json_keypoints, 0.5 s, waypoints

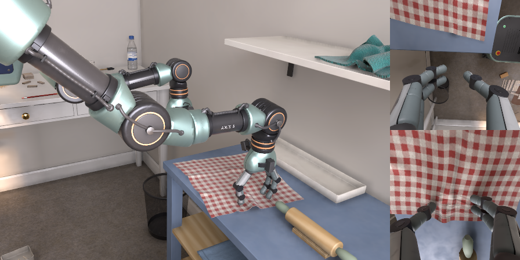R 622 -219 17, 3 7 -100, 100 0 3, 65, tips 0 -45 145, 12 36 146, -12 38 146. L 570 129 47, 2 -7 -100, -100 -1 -2, 31, tips 0 25 146, 12 -23 147, -12 -24 147. Base. Camera 99 -816 529, 45 80 -39, 88 -47 3
{"right": {"points": [618.9, -227.6, 136.4, 580.0, -219.3, 15.5, 664.8, -219.7, 18.0], "thumb": [0.0, -44.6, 144.7], "index": [11.5, 36.2, 146.3], "middle": [-11.5, 38.4, 146.5]}, "left": {"points": [567.8, 137.0, 166.6, 544.3, 128.5, 46.5, 595.4, 128.8, 47.4], "thumb": [0.0, 24.7, 145.8], "index": [11.5, -23.4, 146.8], "middle": [-11.5, -23.7, 146.6]}, "base": [0.0, 0.0, 0.000]}

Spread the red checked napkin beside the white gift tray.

{"right": {"points": [626.3, -228.0, 135.0, 603.3, -219.7, 14.7, 655.6, -219.9, 16.0], "thumb": [0.0, -25.7, 143.4], "index": [11.5, 21.5, 144.9], "middle": [-11.5, 26.5, 145.3]}, "left": {"points": [569.2, 136.8, 165.6, 544.5, 128.7, 45.6, 596.8, 128.5, 46.2], "thumb": [0.0, 25.1, 145.3], "index": [11.5, -23.7, 146.9], "middle": [-11.5, -24.9, 147.2]}, "base": [0.1, 0.3, 0.000]}
